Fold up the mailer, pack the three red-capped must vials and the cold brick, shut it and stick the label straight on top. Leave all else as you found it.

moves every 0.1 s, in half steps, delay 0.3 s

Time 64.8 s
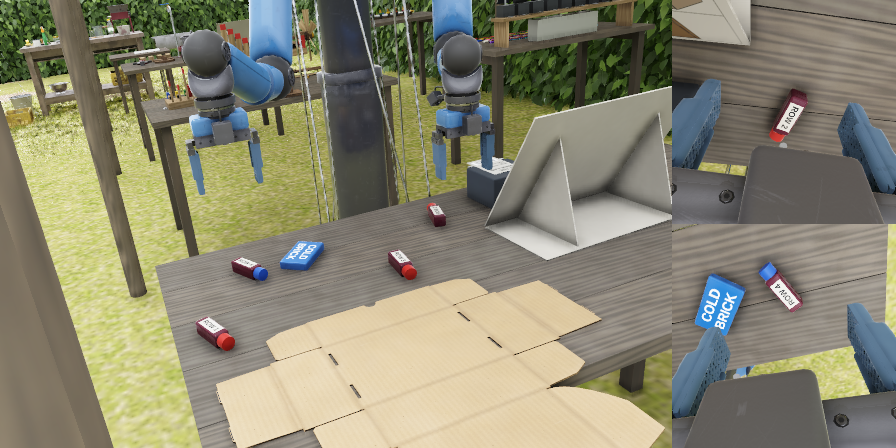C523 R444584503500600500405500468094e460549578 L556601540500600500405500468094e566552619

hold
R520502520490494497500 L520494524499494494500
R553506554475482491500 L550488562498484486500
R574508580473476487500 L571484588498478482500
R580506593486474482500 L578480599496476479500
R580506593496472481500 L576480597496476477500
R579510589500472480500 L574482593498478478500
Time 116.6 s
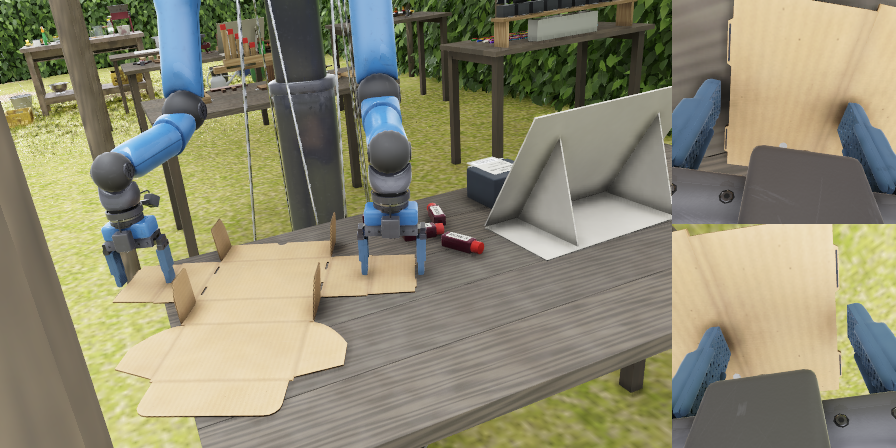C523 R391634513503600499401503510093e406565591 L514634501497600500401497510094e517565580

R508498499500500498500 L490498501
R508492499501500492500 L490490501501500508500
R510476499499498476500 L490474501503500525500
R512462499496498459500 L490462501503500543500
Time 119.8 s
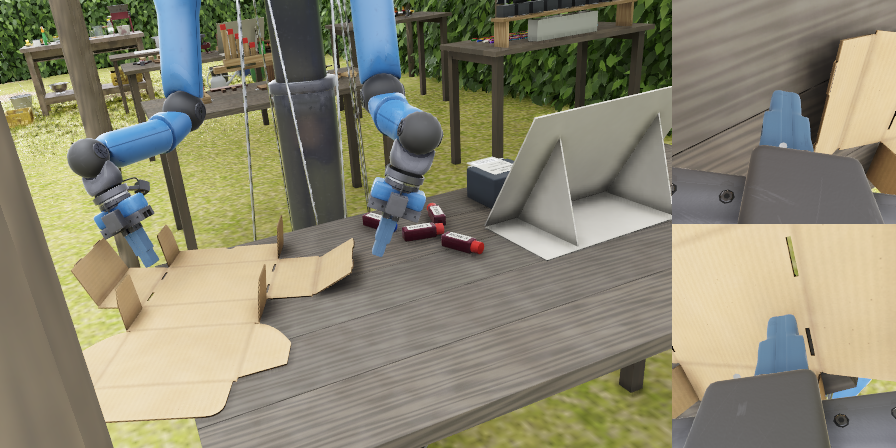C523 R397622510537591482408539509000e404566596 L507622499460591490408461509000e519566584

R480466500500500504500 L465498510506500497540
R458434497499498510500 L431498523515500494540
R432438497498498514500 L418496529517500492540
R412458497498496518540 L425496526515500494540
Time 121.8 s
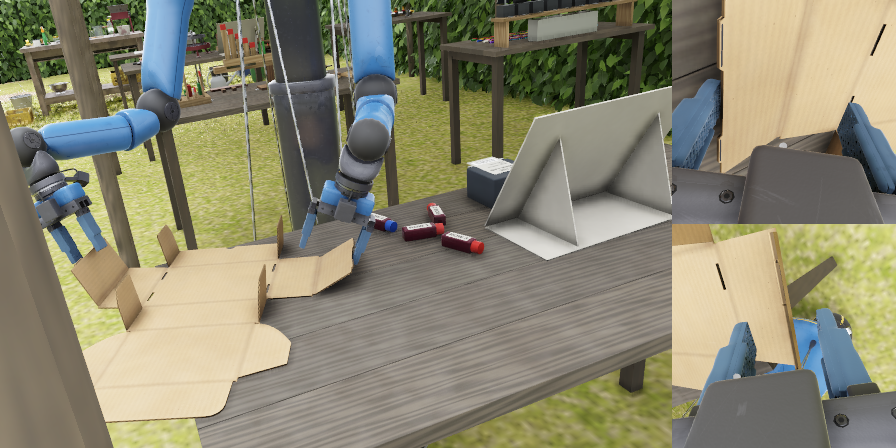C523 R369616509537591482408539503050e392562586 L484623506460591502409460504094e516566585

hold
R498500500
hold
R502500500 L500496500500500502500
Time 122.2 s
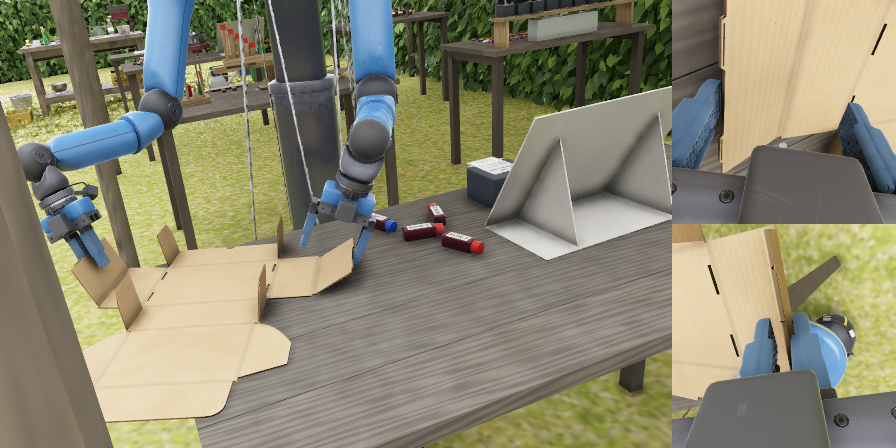C523 R372621509537591482408539503007e393562586 L485623506459591502409459504094e516566585

R514500502498502500500 L506480497501502512500
R526500503498504500500 L511464493500504522500
R532498501 L507460491500504518500
R534498502500502500500 L499462492
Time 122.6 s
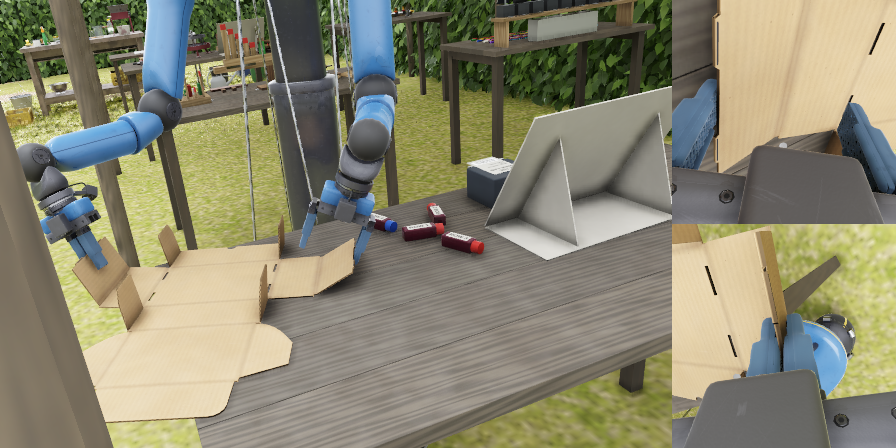C523 R372621509537591482408539504007e394562587 L484622506458591502409458504094e516566585

R534500504500504500500 L489466493500502500500
R532500503 L483472494501504494500
R530500503500502498500 L478482496499504492500
R532500501500502498500 L476492495499502492481
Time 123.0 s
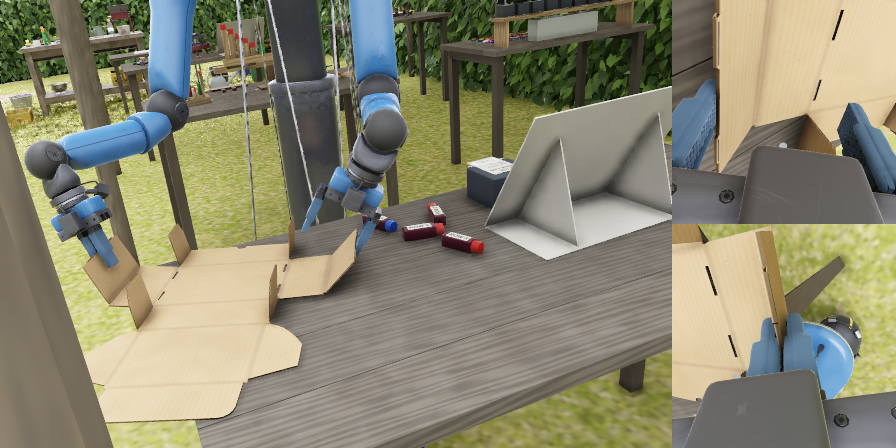C523 R379621509536591481408538506007e398564590 L486614504449586503414449505094e517566582

R534500502500502498500 L484504496499502492500
R536500504500504498500 L494512495499504492461
R534500502 L507518495499504492500
R534500502500502498500 L517520494501504492460
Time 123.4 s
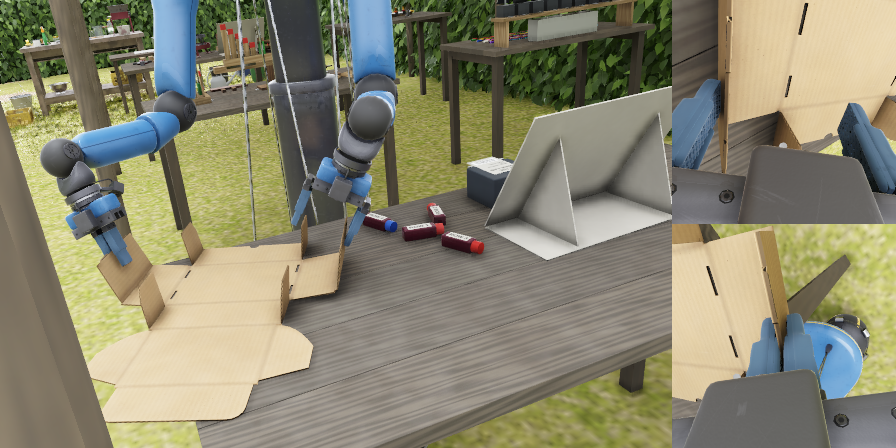C523 R385621510535591480408538508007e401565593 L481611503455589504411455508094e515565580

R534500502500502498500 L523522494500502496462
R532500503500502498500 L535522492498502496500
R520500502500502498500 L585518479490498483500
L626514469482496476479
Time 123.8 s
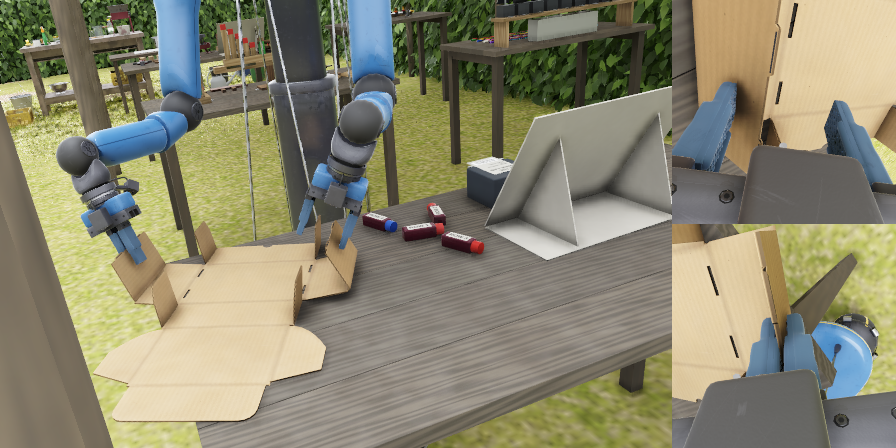C523 R392621510535591479408538510007e403566596 L483615502461592505409461511057e515565578

L597520478482494498500
L543528493485494523473
L512520499492496521500
hold
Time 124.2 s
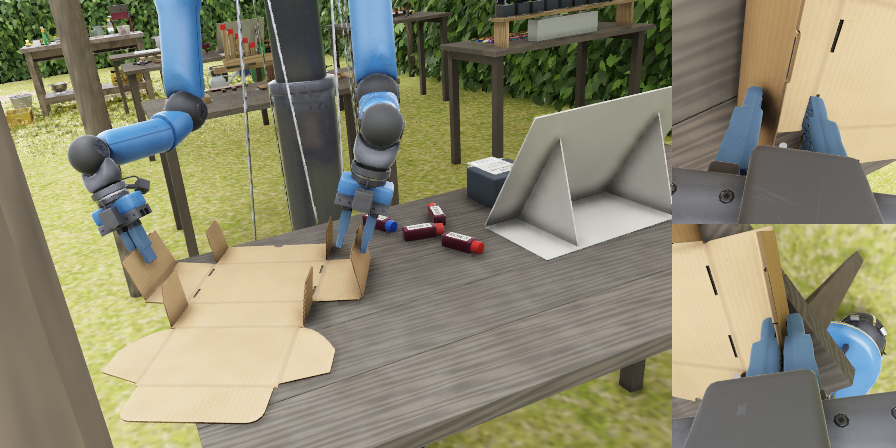C523 R396621510535591478408538512007e404566598 L502618497470595496405471512020e518565580

hold
L496504502500498500500
R502500500
hold
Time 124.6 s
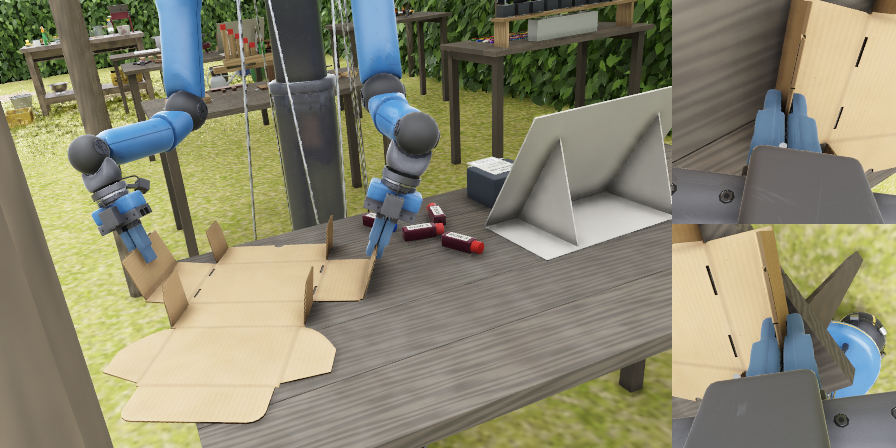C523 R396621510535591478408538512007e404566597 L505621497460591491409461512006e519566581

hold
R508482497499500508500 L486482497495500493500
R517464494502500518500 L475460493492500483500
R531448491503500526500 L460442496491500473500
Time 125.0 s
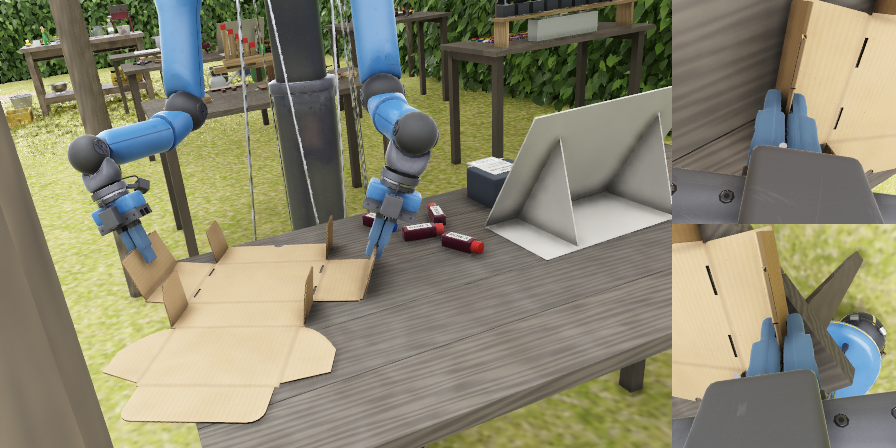C523 R396621510535591478408538512007e404566597 L505621497460591491408461511006e519566581

R547442493505500531500 L449438505491500469500
R563444493505500531500 L437442509493500469500
R575454492505498531500 L425452508493500471500
R582468489503498528500 L417468509493502473500
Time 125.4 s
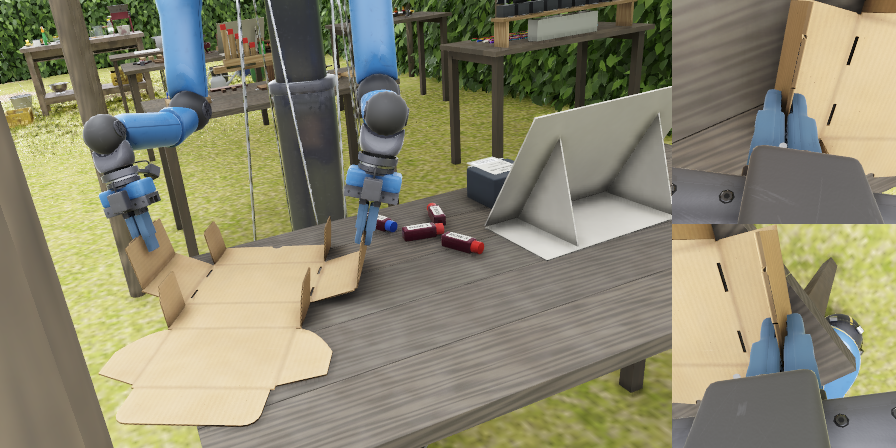C523 R401611509514597480402517513007e407566598 L499611496481597486402483513006e516566583

R574484488502498522500 L423484508494502481500
R521502496500498504500 L472504501498502502500
R461518504496498483500 L529524493500502522500
R433536507495498473500 L559542490503500530500
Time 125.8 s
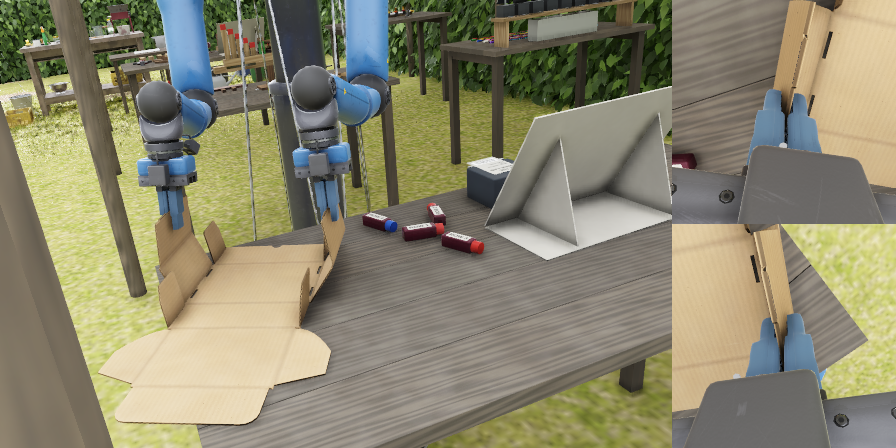C523 R417602507490598484401492514007e413565593 L485601498507598483401509513007e509565580

R433546507495500473523 L559548490503500530523
R459534504496500481500 L535534494500500520500
L510514497499500510500
hold
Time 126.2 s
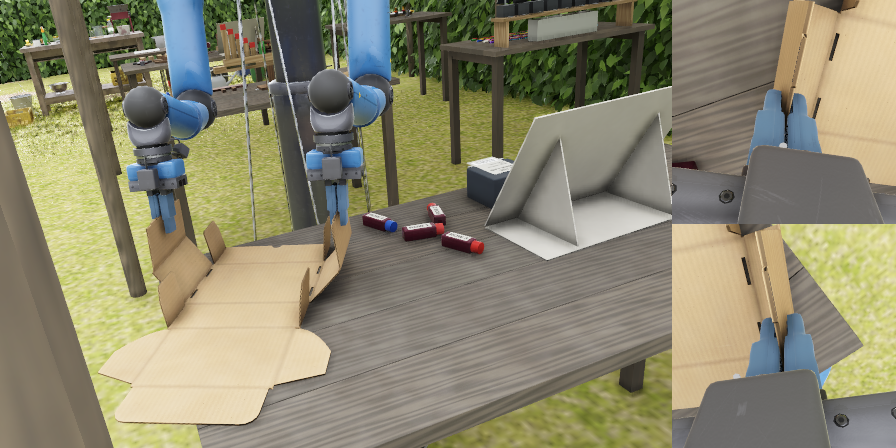C523 R405607509504598482401506513007e409566597 L495607497491598484401494513006e514566583

hold
hold
hold
hold
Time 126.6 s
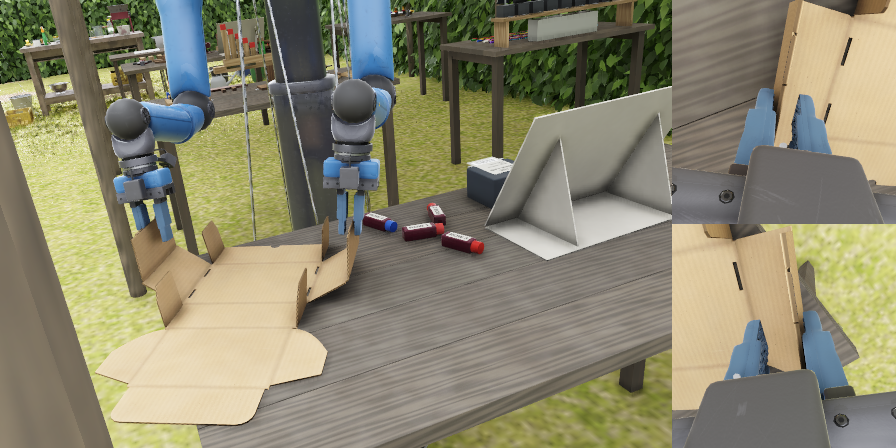C523 R404609508508598481401510513030e408566598 L496609496487598484401489513030e515566584

R498498500 L502496498
R492478501498500496500 L508478499500500504500
R488454503495498493500 L514456502497500508500
R499430510488488499500 L510436517489498505500
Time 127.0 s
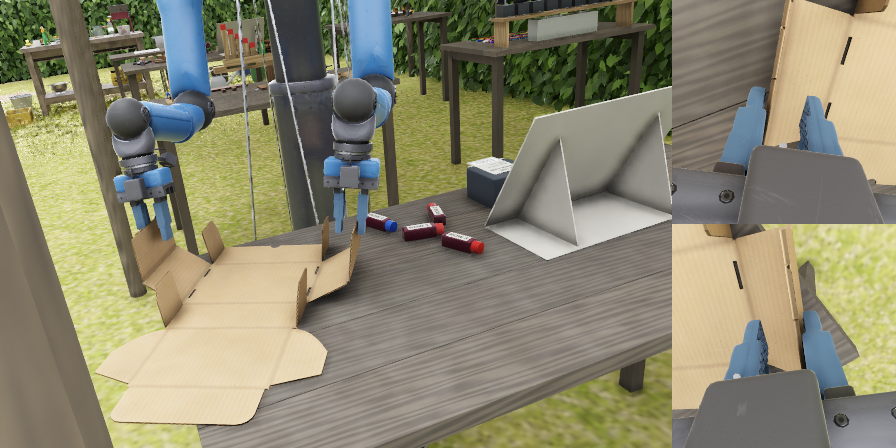C523 R403609509508598481401510513030e408566598 L496609497487598484401489513030e515566584

R516422518483476504500 L500428536484498500500
R543456529479458510500 L487454563480498498500
R565498535476444514500 L475490584476498495504
R574520538476438516500 L470512591476498495500
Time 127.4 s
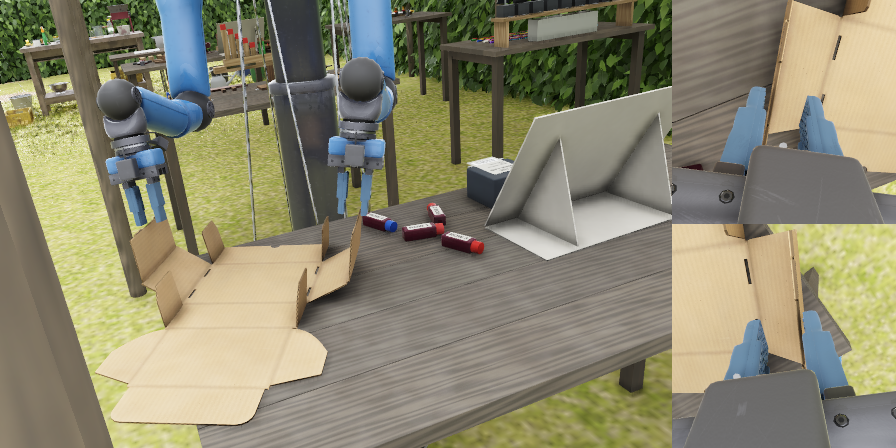C523 R404596510511596474401512503030e408567600 L498596500484596477402487513030e516567589

R576524538476436516506 L470518591476498495500
R577524536476438516500 L468526587476498495500
R577524536476438514500 L467534581476498495500
R577524536476436514500 L465550565474500495500
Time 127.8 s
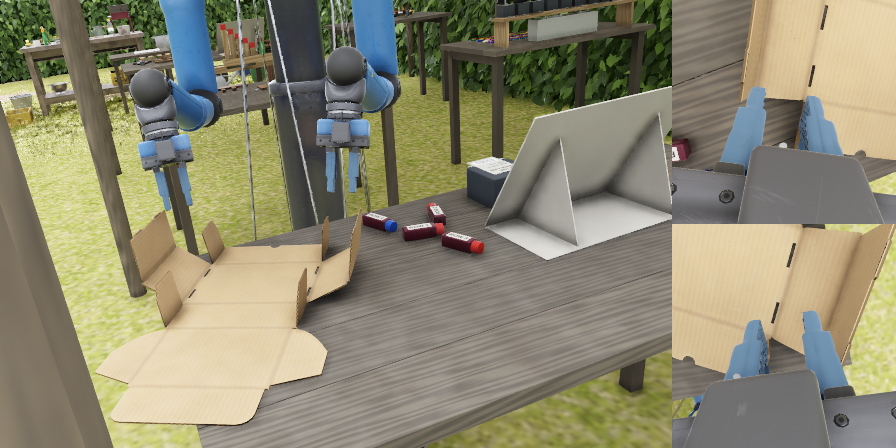C523 R419598518514592463409497458030e410567616 L492597519488591460401493513034e522566615

R576524538476436516500 L467562547474500497500
R578526539476438516500 L477542524484500498500
R578526539476438514500 L491514507
R576526540478436514500
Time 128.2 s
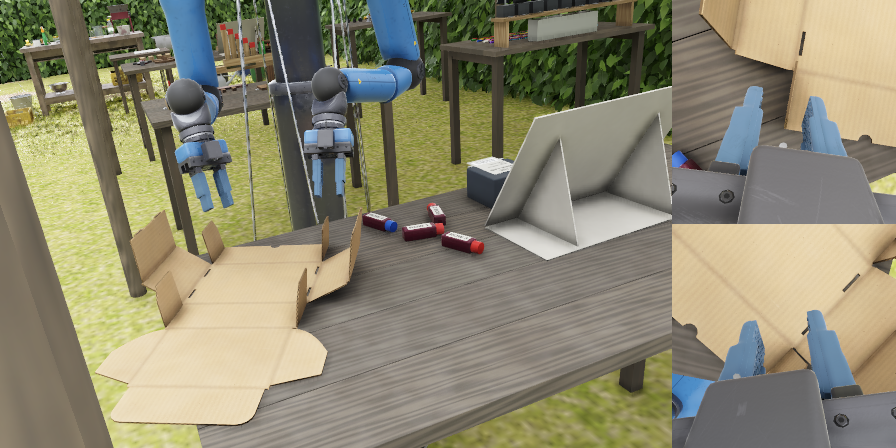C523 R436603527523587456440477423036e407566630 L485607533492582443401499513034e541560628

R570522538479442512500
R544514525487464507500
R515504510
hold
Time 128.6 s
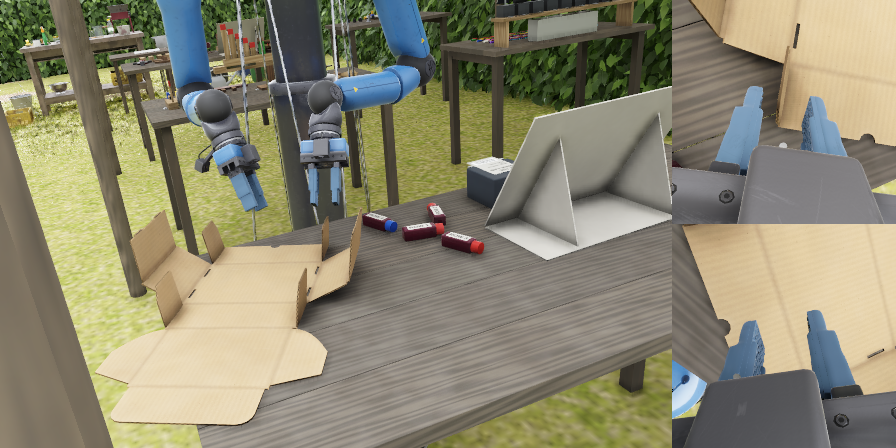C523 R452608535535582455483458411036e401564635 L483609534492581441401500513034e543560627

R500500498500500500500
L498506498
L493532487494502501500
L489558475484504502486
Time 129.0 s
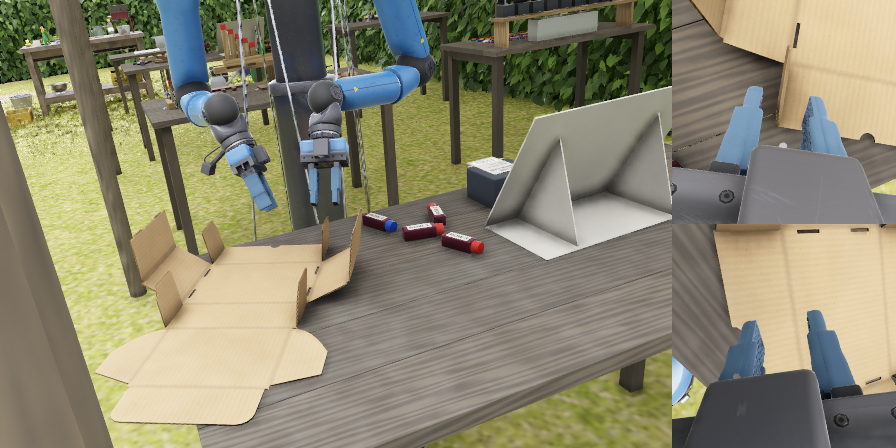C523 R454609536537582455489456411036e400564635 L484609534492581441401500513034e543560627

L491570473477502504500
L494568477477500504466
L497544490486502502500
L498516498494502501500
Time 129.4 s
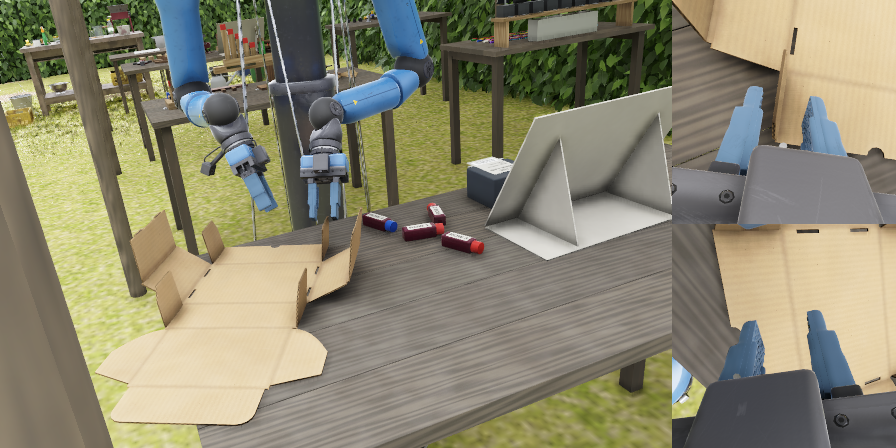C523 R454609536537582455489456411036e400564635 L482620530490574434401500515034e542560625

hold
hold
hold
L500498498504500498500
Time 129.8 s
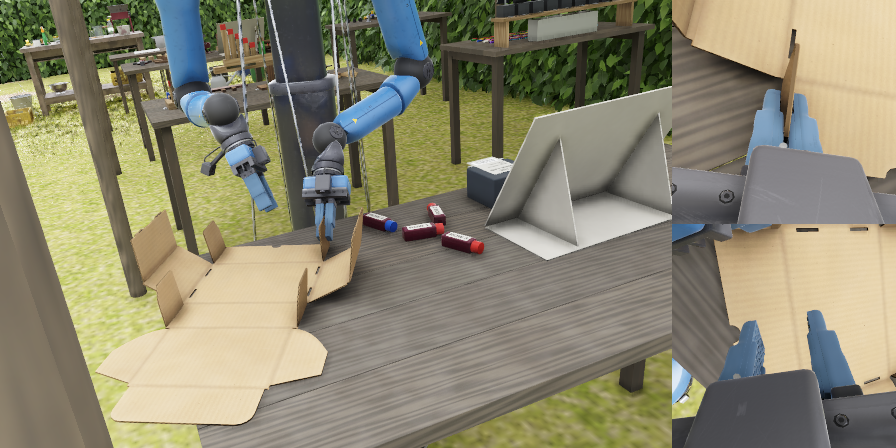C523 R454609536536582455489456411036e400564635 L481625528489569429401500515007e542561624

L501492490525498497500
L498486484545498493500
L494486477559500490500
L495488475566500489500
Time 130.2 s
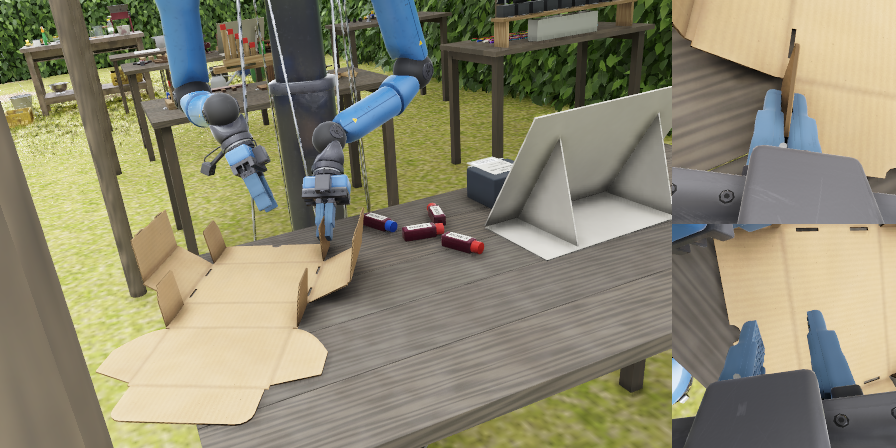C523 R454609536536582455489456411036e400564635 L482625527490575434401500515007e539562624

L495490471570500489500
L495494469572500490500
R504508496496502500500 L495498469572500490500
R511522493488504501500 L495502469572500488500
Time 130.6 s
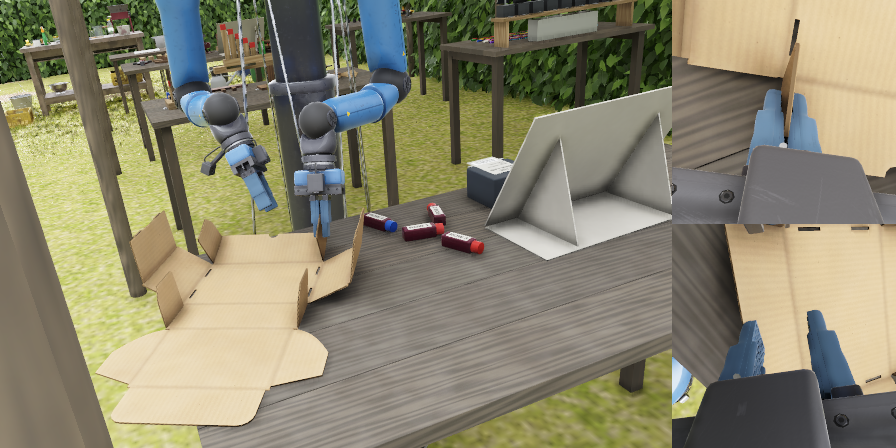C523 R454609536536582455489456411036e400564635 L480622522496597474401500515007e521567607

R518540482488504501500 L498502480553500492500
R524558464494502501484 L499502492525500497500
R525564458
R518560464500500500464
